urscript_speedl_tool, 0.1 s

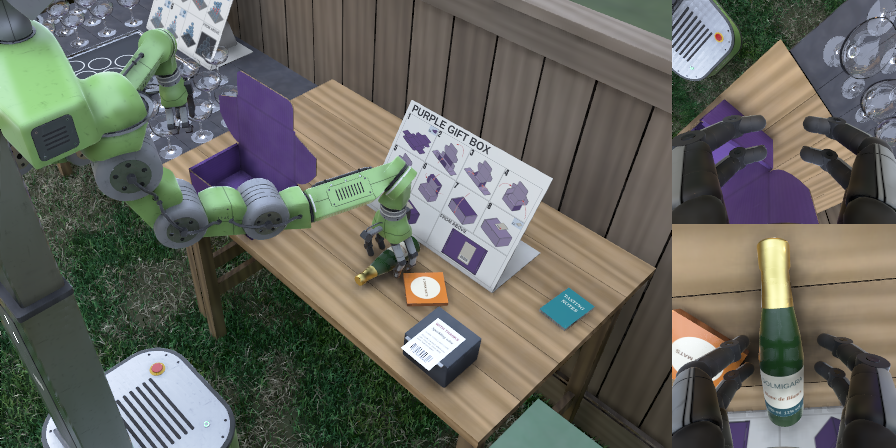R 126 1227 1168, 0 100 0, -64 0 77, 75, tips 19 -46 147, 18 45 147, -18 45 147, -18 -45 147. L -407 1107 1551, 10 99 10, -6 -9 99, 36, tips 18 26 131, 18 -26 131, -18 -26 131, -18 26 131. Base. Camera 2033, 0 69 72, 100 0 0

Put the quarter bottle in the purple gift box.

speedl(in_tool([0.000, 0.000, 0.000, 0.00, 0.00, 0.00]), a=5) # right
rq_move(108) # right
set_thumb([0.000, 0.018, 0.000]) # right
set_index([0.000, -0.018, -0.002]) # right
set_middle([0.000, -0.023, 0.000]) # right
set_ring([0.000, 0.032, -0.002]) # right
speedl(in_tool([0.000, 0.000, 0.000, 0.00, 0.00, 0.00]), a=5) # left
rq_move(182) # left
set_thumb([0.000, 0.000, 0.000]) # left
set_index([0.000, 0.000, 0.000]) # left
set_middle([0.000, 0.000, 0.000]) # left
set_ring([0.000, 0.000, 0.000]) # left
set_base([0.000, 0.000, 0.00])
